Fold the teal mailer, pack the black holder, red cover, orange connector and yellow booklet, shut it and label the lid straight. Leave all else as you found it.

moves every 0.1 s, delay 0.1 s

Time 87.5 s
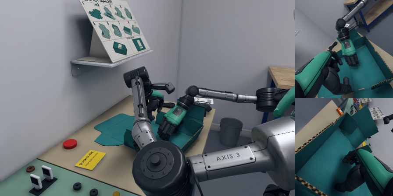C522 R528628453478597514441498419068t512502624i519581624m504589625r488590622l472592608e632585460 L509588426504600508456509411025t517481606i517426607m506456574r490459566l479460559e508567324

L487492493
hold
hold
L498502502
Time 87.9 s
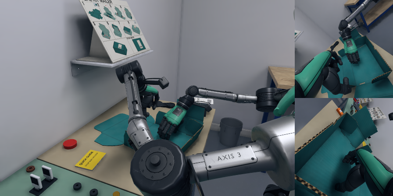C522 R528628453479597513441498419068t512502624i519581624m504589625r488590622l472592608e632585460 L505585422504600508456509411025t516480606i517426607m506456574r490459566l479460559e508565322

hold
hold
hold
L496502502
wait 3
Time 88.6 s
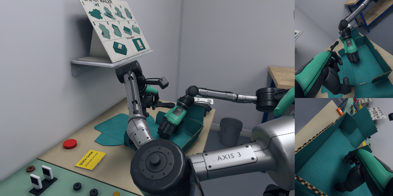C522 R528628453479597513441498419068t512502624i519581624m504589625r488590622l472592608e632585460 L505585422504600508456509411025t516480606i517426607m506456574r490459566l479460559e508565322

L483513511497501503500t500496500i500505500e499496512
L468524521495502507500
L459531527494503509500i500505500
L460532527494503510500t500498500i500503500
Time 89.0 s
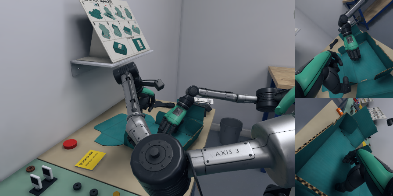C522 R528628453478597514441498419068t512502624i519581624m504589625r488590622l472592608e632585460 L499589426500600505455504411020t516478606i517429607m506456574r490459566l479460559e507564327

L465537523495502509500t501497500
L472542518496502507500t501499500i500500501
L482550510t501497499i501505499m500500499r500500499
L491552505499500502500t500499500i500501500m500501500r500501500
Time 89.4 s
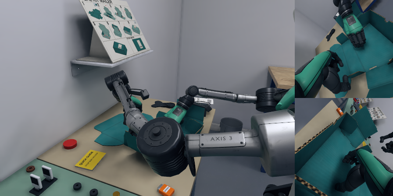C522 R528628453479597514441498419068t512502624i519581624m504589625r488590622l472592608e632585460 L486603434489599498451492413016t517475607i517432608m506456574r490459566l479460559e510564341

L496543501t500497499i501504498m500500499
L498528501500500501500t500500501i500498500m500500501r500500501
L498513502t500501500
L498507502i499498501
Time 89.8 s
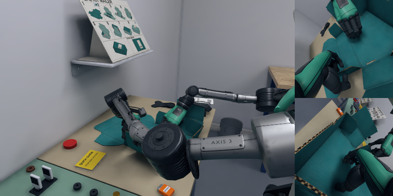C522 R528628453479597514441498419068t512502624i519581624m504589625r488590622l472592608e632585460 L484619435487599497452491413012t517472606i518435607m506456574r490460566l479460559e513569343

hold
hold
hold
Lt500495500i500505500
hold
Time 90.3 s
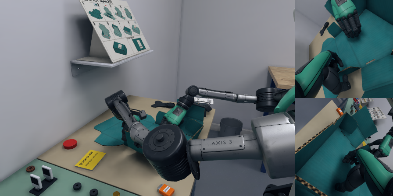C522 R528628453479597514441498419068t512502624i519581624m504589625r488590622l472592608e632585460 L484620435486599497451491413014t517474606i517433608m506456575r490460566l479460559e513569343

Li500505500
Li500505500
Lt500499500i501505500
Lt500498500i501505500
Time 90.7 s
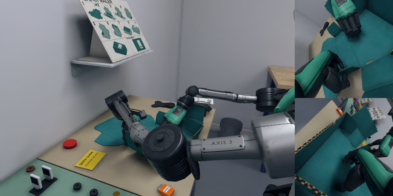C522 R528628453479597514441498419068t512502624i519581624m504589625r488590622l472592608e632585460 L484620435486599497451491413006t517469606i518439608m506456575r490460566l479460559e513569343

Lt500497500i501505500
Lt500496500i500505500
Li500505500
Lt500500499i500502499
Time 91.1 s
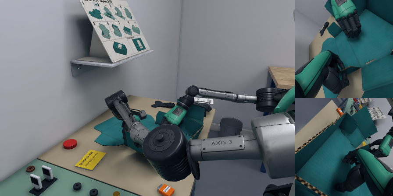C522 R528628453479597514441498419068t512502624i519581624m504589625r488590622l472592608e632585460 L484620435486599497451491413000t517465607i519446608m506456575r490460566l479460559e513569343

L498502501t501494496i501506495m500500498r500500498l500500499
Lt502487493i503511492m500500497r500500497l500500497
Lt502483490i503514490m500500497r500500497
Li503513491m500500497r500500497l501500498
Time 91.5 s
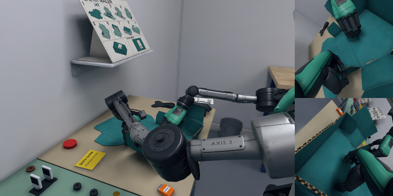C522 R528628453479597513441498419068t512502624i519581624m504589625r488590622l472592608e632585460 L484620435486599497451491413000t517464605i519449606m506456573r490460564l479460557e513570343

Lt502482489i503515490m500500497r500500497l501499498
Lm500500497r500500497l501499498
Lt503482490m500500497r500500497l500500498
Lt503482489m500500497r500499497l500500498
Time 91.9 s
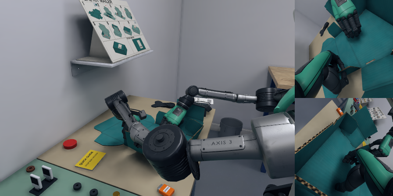C522 R528628453479597513441498419068t512502624i519581624m504589625r488590622l472592608e632585460 L484620435487599497451491413000t517464606i520449606m506455570r490460561l479460555e513570343

hold
Lm500500497r500499498l500499498
hold
hold
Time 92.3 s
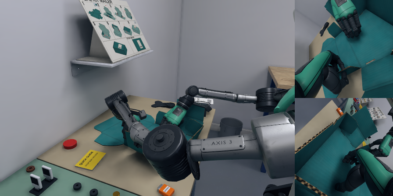C522 R528628453479597513441498419068t512502624i519581624m504589625r488590622l472592608e632585460 L484620435487599497451491413000t517464606i520449607m506454567r490459558l478459552e513569343

L499500500501499501500i503515489m500500497r500499499l500499499
L504497497503497504500e494501480
L509495494504496506500
L513495493504495507500m500501498r499499499
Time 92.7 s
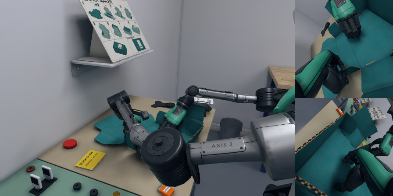C522 R528628453479597513441498419068t512502624i519581624m504589625r488590622l472592608e632585460 L486619435483599500454492412000t517463606i519449607m506454564r490458557l478458551e512570340

L515496493503494508500
L516497493501493508500
L517499493500492508500
L518501493500492508500t503481488i504518486
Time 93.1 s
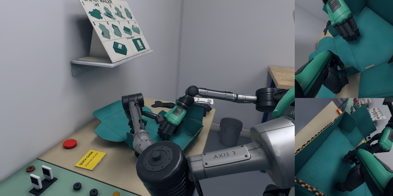C522 R528628453478597513442498419067t511503624i521583624m504589625r488590622l472592608e632585460 L491617431470595501464490407000t517462606i519449608m506455562r489457556l478458551e510571327

L518504493500492508500
L518507493500492508500
L517510493500491507500
L516513493500491507500
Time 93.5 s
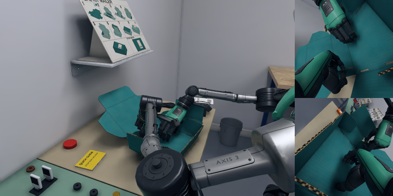C522 R528628453478597513442498419067t511504624i521583624m504589625r488590622l472592608e632585460 L497617429460592499474488404000t514462607i519449608m506454561r489457556l478458551e510572323

L515516493500491506500
L514519494500491506500t508480486
L512522494500492504500
L510525495500494501500
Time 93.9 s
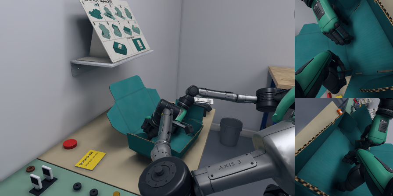C522 R528628453478597513442498419067t511504624i521584625m504589625r488590622l472592608e632585460 L502619426450587496487488401000t511463607i519450607m507455559r489457556l478458551e511575321

L506524496499496499500
hold
hold
hold
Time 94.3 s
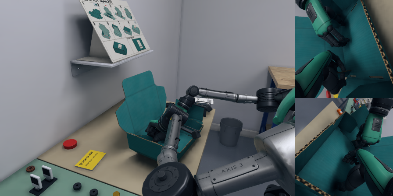C522 R529628453478597513442498419067t510505624i520584625m504589625r488590622l472592608e632585460 L506622425448585495492489401000t511464607i520451607m507455558r489457555l478458551e513577321

L497516497
R498518503 L499518496
R497518503 L500519495t510478485i504517486
R497518504 L500519496
hold
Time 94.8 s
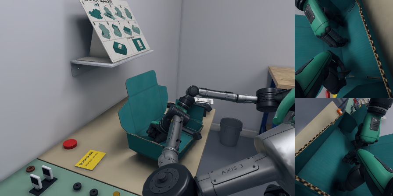C522 R528628453478597513442498419067t511504624i521584625m504589625r488590622l472592608e632585460 L507623425448585495492489401000t511464607i520450607m507455558r489457555l478458551e513578320

hold
hold
L496515498
L497517498
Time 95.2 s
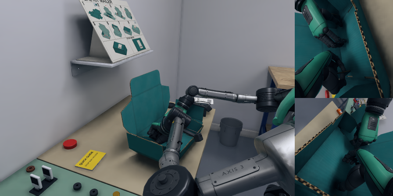C522 R528628453478597513442498419067t511504624i521584625m504589625r488590622l472592608e632585460 L508624424448585495492489401000t511464607i520451607m507455558r489457554l478458551e513578320

L497518498
L497518498
hold
hold
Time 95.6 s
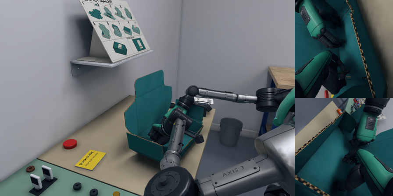C522 R528628453478597513442498419067t511505624i521584625m504589625r488590622l472592608e632585460 L509626424448585495492489401000t510464608i520451607m507455558r489457554l478458551e514579320

hold
R499495502t504508500i500502501m500495500r500495500l500495501
R501471501t504520499i500496501m500492500
R499447499t504532495i500487500m500489499r500496500e500480514
R502438499t500496500i500499500m500500501
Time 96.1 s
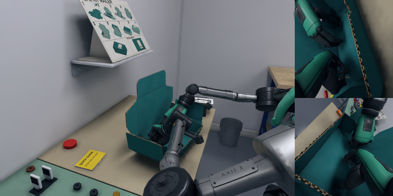C522 R529624453480597513441499419056t515513624i521585626m504584625r488586622l472587609e632584461 L508626424448585495492489401000t510465608i520451607m508455558r489457554l478458551e514579320

R505444500500499500500i500505500m500504500
R503466501t499482502
hold
hold
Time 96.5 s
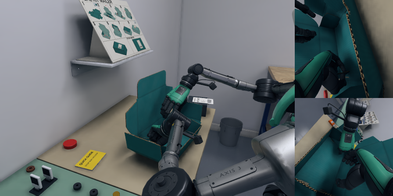C522 R530603453479597514442499419058t515511624i521584626m504584625r488585622l472587609e632576466 L508626424448585495492489401000t510465608i520451607m508455558r489457554l478458551e513579320

R498501501 L498501501500500500500
hold
hold
hold
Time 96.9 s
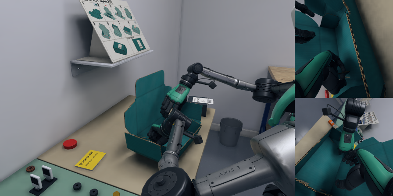C522 R530603453480597514442499419060t515510625i521584626m504585625r488585622l472587609e631576466 L507626424447584495492489401000t511465608i520451607m507454560r489457555l478458551e513579320

hold
R499511498 L500508496499499496500
R499516498500501500500 L501512494498499494500
R502495500500500501500 L501513494
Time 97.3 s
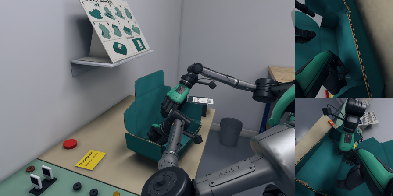C522 R530603453480597514442499419060t515510625i521584626m504585625r488585622l472587609e631576465 L507626424448585495492489401000t511465608i520451607m507454560r489457555l478458551e513579320

R507464505499499503500 L501511497499500496500
R517453519497497507500
R528463533495495511500
R534473543494493515500
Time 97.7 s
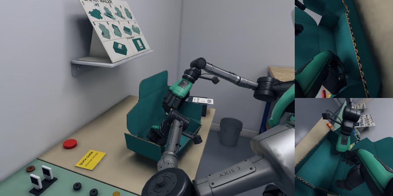C522 R533594455475596512443495418060t515510625i521584626m504585625r488585622l472587609e634574467 L507627423450586494492488401000t511465608i520452607m506455562r490457554l478458551e513579319

R536479547493492517500
R537487549491491517500
R536497550488491516500 Lt510476483i504515487r500500502
R534513550485490515500
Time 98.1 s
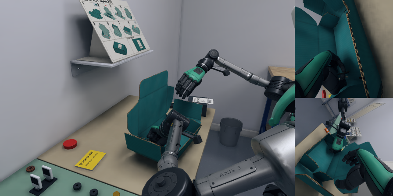C522 R546585472454589499455476414060t515510625i521584626m504585625r488585622l472587609e649575469 L507627423450586494492488401000t511465608i520452607m506455562r490457554l478458551e513579319

R531528546483490514500
R522545534483490512500e485508495
R512552520485491510500
R504539508491495505500
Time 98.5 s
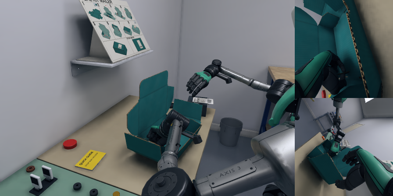C522 R559593489439575473474449418060t515510625i521584626m504585625r488585622l472587609e649579467 L507627423450586494492488401000t511465608i520452607m506455562r490457554l478458551e513579319

hold
hold
hold
hold
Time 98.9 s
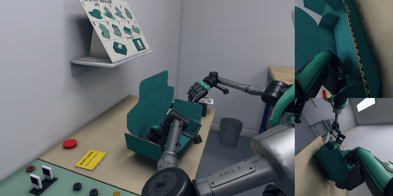C522 R560602490437569465480442421060t515510625i521584626m504585625r488585622l472587609e644580466 L507627423450586493492488401000t511466608i520452607m506455562r490457554l478458551e513579319

hold
hold
R499500499
hold
hold
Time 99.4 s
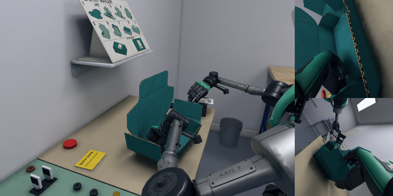C522 R560603490437570465480442421060t515510625i521584626m504585625r488585622l472587609e644580466 L507627423450586493492488401000t511466608i520452607m506455562r490457554l478458551e513579319

hold
L500505498
L500503498
L500503499
hold
R500500499 L500503499
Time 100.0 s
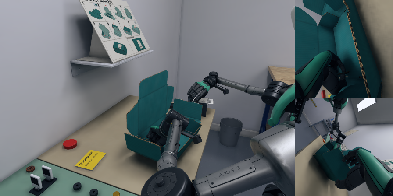C522 R560603490437570465480442421060t515510625i521584626m504585625r488585622l472587609e645580466 L507627423451587493492488401000t511465608i520452607m506455562r490457554l478458551e513579319

hold
hold
hold
L500500499
L500498499i504515488
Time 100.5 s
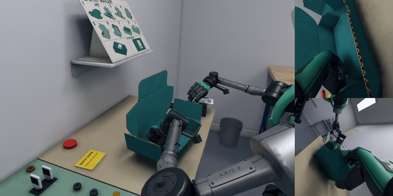C522 R560603490437570465480442421060t515510625i521584626m504585625r488585622l472587609e645580466 L507627423451587493492488401000t511465608i520452607m506455562r490457554l478458551e513579319

L501498500
L501500500
hold
hold
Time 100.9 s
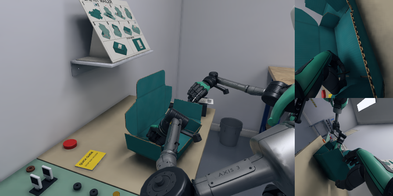C522 R560603490437570465480442421060t515510625i521584626m504585625r488585622l472587609e645580466 L507626423451587493492488401000t511466608i520452607m506455563r490457554l478458551e513578319

R496512501497498502500 L501500500
R491523500495496503500
R486524491495496503500 L500499500
R483515481496497503500
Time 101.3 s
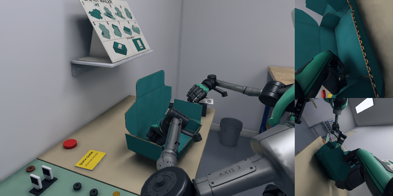C522 R558607490437567461483439423060t515510625i521584626m504585625r488585622l472587609e639580466 L508626423451587493492488401000t511466608i520452607m506455563r490456555l478458551e513578319

R483509474497498502500 Lt508475482i503514489
R483506473497498502500
R484506473497498502500
R483505473
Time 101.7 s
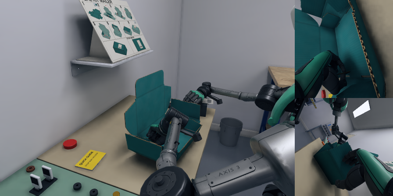C522 R551611481436562455488434425060t515510625i521584626m504585625r488585622l472587609e635584462 L507625423452587493492487401000t511466608i520452606m506454563r490456555l478458551e513578319

R482500473500500499500e507512493
R482497473503502497500e511510495
R483495474508505494500
R484495476513507492500
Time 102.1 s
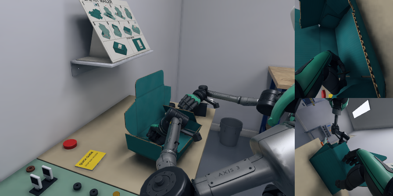C522 R544612470437563455488434425060t515510625i521584626m504585625r488585622l472587609e637589459 L507625423452587493492487401000t511466608i520452606m506454563r490456555l478458551e513578319

R486499480515509491500i501500500
R488502484516509490500
R490507487516509489500
R491512489517509489500
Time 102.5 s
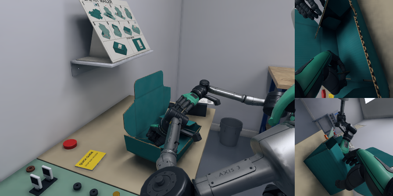C522 R539610463441577475472452417061t515509625i520585625m504585625r488585622l472587609e644590459 L507625422452587493492487401000t512466608i520452607m506454563r490457555l478458551e513578319

R492519491517509489500
R492524493517509488500i503496501
R493526496512506490500i503494501
R494527498508503493500i504492502
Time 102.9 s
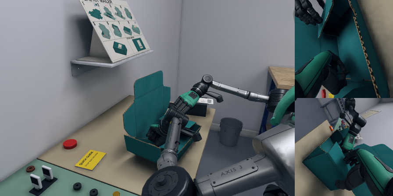C522 R537610460449586500457474414063t515509625i517589624m504585625r488585622l472587609e647587462 L507625422451587493492487401000t512466608i520452607m506454563r490457556l478458551e513578319

Ri505491502
Ri506491503
Ri506490503
R495526501503500494500i507490503
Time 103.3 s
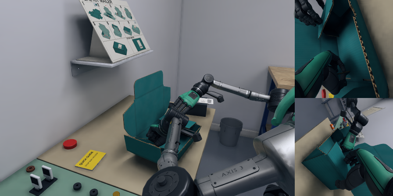C522 R537610460448586500457474414062t515509625i517588624m504585625r488585622l472587609e648587462 L507625422451587493492488401000t512466608i520452607m506454563r490457555l478458551e513578319

R496521501498497497500i507489503
R497516501494494501500i508489502
R499510500492493503500
R502505500492493504500i507490500
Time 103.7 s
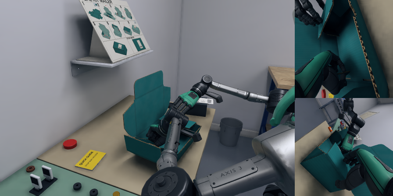C522 R537610460445583490462465414061t515509625i518586626m504585625r488585622l472587609e646588461 L507625422452587493492488401000t512466608i520452607m506454563r490457555l478458551e513578319

R504502500492493505500i507491500 Lt508475481i503514490
R504501501492493506500e493501498
R504501503492493506500i504494499
R504502505492494505500i501497499
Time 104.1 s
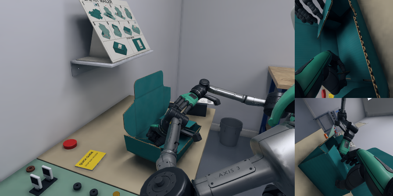C522 R537609459440575472475449418058t515509625i526579627m504585625r488585622l472587609e643590459 L507625422452587493492488401000t512466608i520452607m506453563r490457555l478458551e513578319

R503502505491494505500
R503501504492495505500i498501500
R502501502495497504500i498502500
R501501501498498502500i498503500
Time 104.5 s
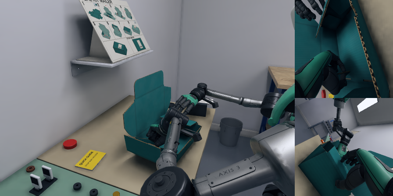C522 R538609460437567460484439423057t515509625i526578626m504585625r488585622l472587609e640591458 L507625423452587493492488401000t512466608i520452607m506453563r490457555l478458551e513578319

R500500500499499501500i498503500
Ri499503500
Ri500503500
Ri499502499
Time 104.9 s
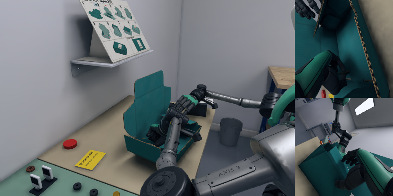C522 R539609460437565458486437424059t515509625i523582626m504585625r488585622l472587609e639591457 L507625423452587493492488401000t512466608i520452607m506453563r490457555l478458551e513578319

Ri499502499
Ri498501500
hold
Ri499500500
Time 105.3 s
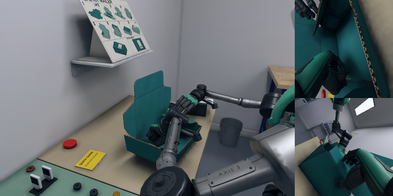C522 R539609460437565458486437424061t515509625i521585625m504585625r488585622l472587609e639591457 L507625423452587493492488401000t512466608i520452607m506453563r490457555l478458551e513578319

hold
R500500500
hold
Ri500499500
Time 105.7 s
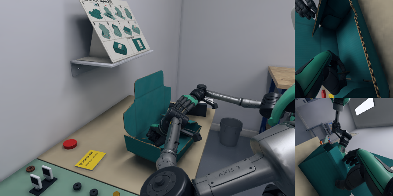C522 R539609460437565458486437424061t515509625i521585625m504585625r488585622l472587609e639591457 L507625423452587493492488401000t512466608i520452607m506453563r490457555l478458551e513578319

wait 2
R499502498506503496500
R498504495512507492500i500499501
R497505493515509490500
R496506493515509490500i500498501
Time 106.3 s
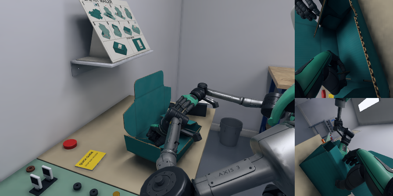C522 R538610460439571466480444420061t515509625i521585625m504585625r488585622l472587609e642591458 L507625423452587493492488401000t512466608i520452607m506453563r490457555l478458551e513578319

R496508494515509490500
R495511495515509490500i501497500
R495515495515509489500i501495500
R494519496515508489500i502493500
